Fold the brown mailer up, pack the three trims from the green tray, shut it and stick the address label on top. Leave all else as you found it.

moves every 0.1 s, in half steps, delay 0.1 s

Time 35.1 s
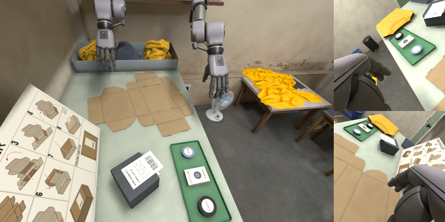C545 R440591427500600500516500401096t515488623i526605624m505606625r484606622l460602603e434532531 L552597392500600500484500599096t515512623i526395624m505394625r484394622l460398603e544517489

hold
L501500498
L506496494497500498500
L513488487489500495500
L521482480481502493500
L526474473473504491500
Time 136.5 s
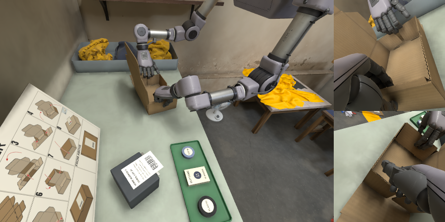C545 R478623458491597522536524410000t564595580i524580605m505584611r486578606l467569591e540573503 L502627394488599505575512435016t514464623i522437624m505429624r488457557l472460552e602581386

L499536506489498472500t506465482
Ri500502501r500500501 L499536506489498472500
L499536506491498473500
Ri500502502 L497536505494496471500m500505498
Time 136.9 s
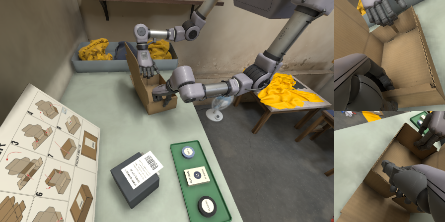C545 R478623458491597522536524410000t564595580i524580605m505584611r486578606l467569591e540573503 L502627394501600492576494435009t514464623i521444621m505436621r488457554l472460551e597581389

L500536504501496468500i500503499m500503499
L502536504504496470500
Rr500500499 L503534502503494472500r500500502
L504536500505494477500t508464481
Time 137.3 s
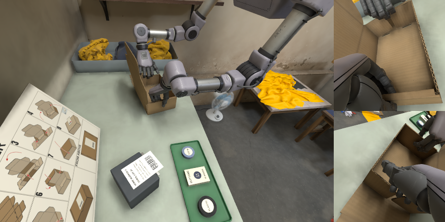C545 R477623458491597522536524410000t564595580i524580605m505584611r486578606l467569591e540573503 L501627395515598488574481436007t511465623i521447621m505439620r488457553l472460551e590579391

Ri500503501 L504536500
hold
hold
hold
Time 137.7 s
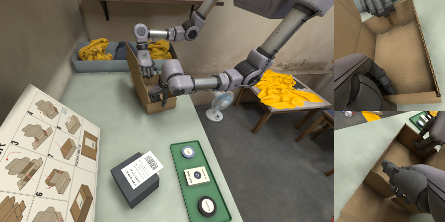C545 R477623458491597522536524410000t564595580i524580605m505584611r486578606l467569591e540573503 L501627395519597487574477437007t511465623i521447620m505439620r488457553l472460551e587578392

L505534499508496491500t508469485m500501500r500500502
L505536499509496494500t503486496r500500501
L507536500508496495500t500501500i500499500m500499500r500500501
L508536498508496495500r500500501
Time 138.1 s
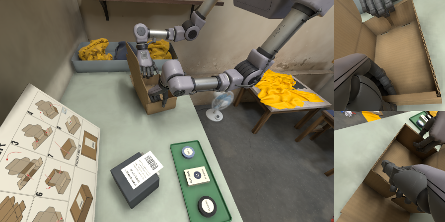C545 R477623458491597522536524410000t564595580i524581605m505584611r486578606l467569591e540573503 L501628395517598488574479436008t510467624i521447620m505439620r488458552l472460551e587578391

Ri500502500 L511534497508498495500t501498499i500498500m500498500
L516530493507498497500t502496499m500498500
L518530494507498500500t502497499i500497500m500497500r500500501
Ri500501501 L519530493507498504500t503501499i501492502m500493502r500500505l500501502
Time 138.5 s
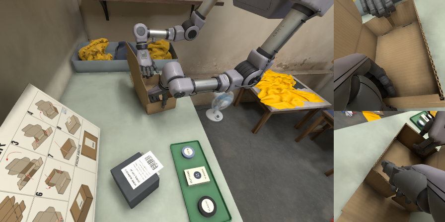C545 R477623459491597522536524410000t564595580i524582605m505584611r486578606l467569591e540573503 L500629396514598489575482436016t509472624i521445620m505437620r488458551l472460551e588579391

Ri500500501 L521530492508498507500t505508499i501484504m500487503r500501510l500501504
L521530492508498507500t506509500i501485504m500488504r500502514l500501504
L522530490511498505500t506508500i501490502l500501505
L521526489512498503500t502503500i500496501r500500516l500501504
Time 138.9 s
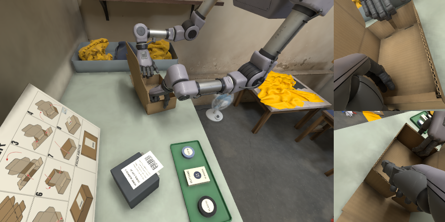C545 R477623459491597523536524410000t564595580i524581605m505584611r486578606l467569591e540573503 L500629396505600491576491435039t515480624i523429624m505424624r488459556l473461555e593580391

L520518491512500500500t500499501i500498501l500501504
Ri500500501 L519510493508500498500m500501501
L513502494507498497500m500502500r500498513
L508496498508498498500m500503500
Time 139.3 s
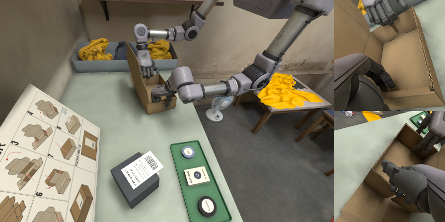C545 R477623458491597522536524410000t564595580i524580605m505584611r486578606l467569591e540573503 L501627395500600496576497435041t516481625i523426626m505423625r489459567l473462559e596581389

Ri500501500 L504492500t499500500r500498508
L503490502505500499500r500500505
Ri500502500 L502492501r500500498
Lr500503493
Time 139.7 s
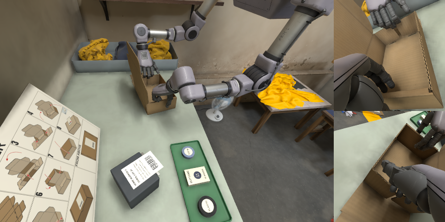C545 R478623459491597523536524410000t564595580i524580605m505584611r486578606l467569591e540573503 L502625395500600499576499435040t515480625i523426626m505425625r489458577l473462560e597581388

Lr500503492
Lr500501494
Ri500501501 Lr500499496
hold
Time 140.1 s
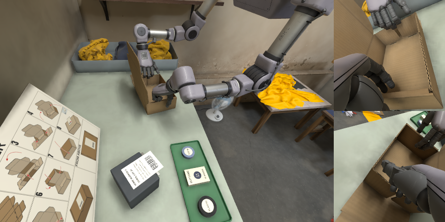C545 R478623459491597523536524410000t564595580i524581605m505584611r486578606l467569591e540573503 L502625395500600500576499435040t515481625i523426626m505425625r489460568l473462560e597581388

L498502499503504499500t500496500i500504500m500503500r500500499
L497504498505508496500t500494500i499506500m500505500
L494506494507512492500i499506500m500505500
L494504494510512492500t500495500i499506500m500505500
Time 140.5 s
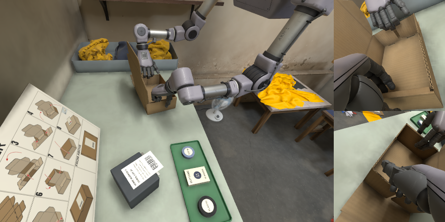C545 R478623459491597522536524410000t564595580i524580605m505584611r486578606l467569591e540573503 L502626395502600502574500432031t515476625i522431626m505429625r489460566l473462560e595580386

L496502495509508494500t500495500i499506500m500505500
L498502499t500495500i499506500m500505500
L499502502500502500500t500495500i499506500m500505500
Lt500495500i499506500m500505500
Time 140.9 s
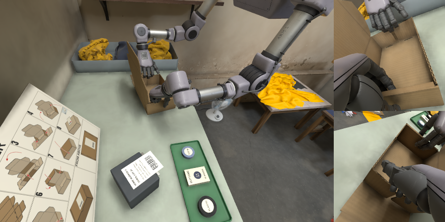C545 R478623458491597522536524410000t564595580i524580605m505584611r486578606l467569591e540573503 L501626394506600506570500428019t515470625i522438626m505435625r489460566l473462560e591579383

Lt500495500i499507500m500505500
Lt500495500i499507500m500505500
Lt500498499m500501499
Lt501491497i500504498m500504498r500500499l500500499
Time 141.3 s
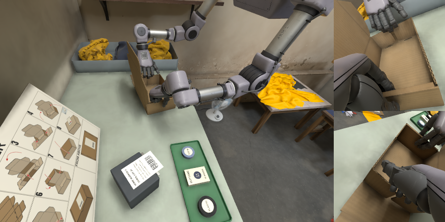C545 R478623458491597522536524410000t564595580i524580605m505584611r486578606l467569591e540573503 L501626394506600506570500428010t515467625i521445626m505439626r489460566l473462560e591579383

Lt502483494i499507496m500507496r500500497l500500497
Lt503477492i499509495m500510496
Lt503479492m500510496r500500497l500500498
Li499510496r500500497l500500498
Lr500500497l500500498
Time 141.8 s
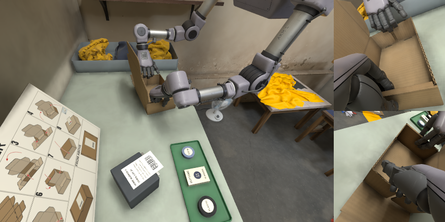C545 R478623458491597522536524410000t564595580i524580605m505584611r486578606l467569591e540573503 L501626394506600506569500428006t514464624i521446625m505440625r489460563l473462557e591579383

L500500500r500500497l500500498
hold
L498498499r500499497l500499498
hold
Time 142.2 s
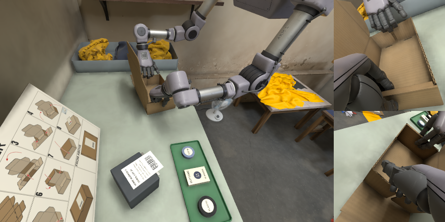C545 R478623458491597522536524410000t564595580i524580605m505584611r486578606l467569591e540573503 L501626394506600506569500428006t514464624i521446625m505440625r489460559l473462554e591579383

L500500500
Lm500511495r500499499l500499498
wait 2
R501502503 L501500503t504480493r500499499l500499499
R500502504 L500500504 B500502499
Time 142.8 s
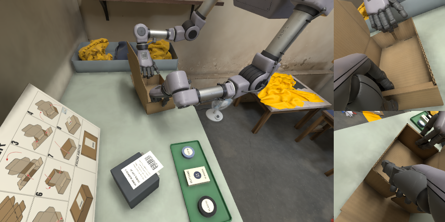C545 R478623458491597522536524410000t564595580i524580605m505584611r486578606l467569591e540573503 L501626394506600506569500428006t514464624i521446625m505440625r488458557l472461551e590578383

R498502508i500500501 L498500508 B500505498
R497502510500498500500 L498500508500498500500 B500507498
R497502510 L498500511 B500509498
R494502513 L498500515500498500500 B500510497
